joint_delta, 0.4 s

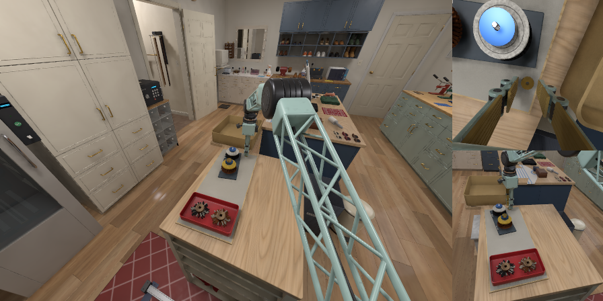R joints -25 61 56 0 63 -75, 961 438 57, 0 0 -100, 98 18 0, 44. Torso joints 154. Camera 61 242 719, 75 30 -59, 37 -93 0

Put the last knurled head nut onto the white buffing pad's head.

R500508506500485500500
